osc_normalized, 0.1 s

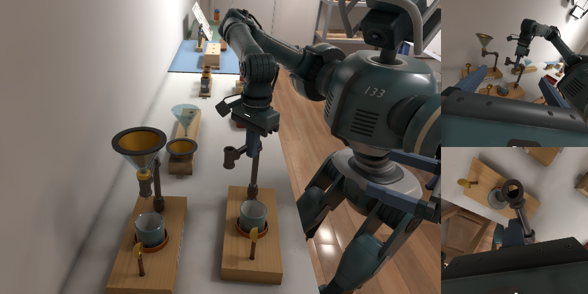R 417 -5 239, -1 0 -100, 24 -97 0, 0. L 332 284 344, 40 -92 -7, -91 -40 6, 110. Base. Camera 796 559 669, -39 -75 -53, -90 44 3

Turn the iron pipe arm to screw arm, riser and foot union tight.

[-0.010, -0.141, 0.000, -0.003, -0.003, 0.022, 1.00, 0.000, 0.000, 0.000, 0.000, 0.000, 0.000, -1.00, 0.000, 0.000, 0.000]
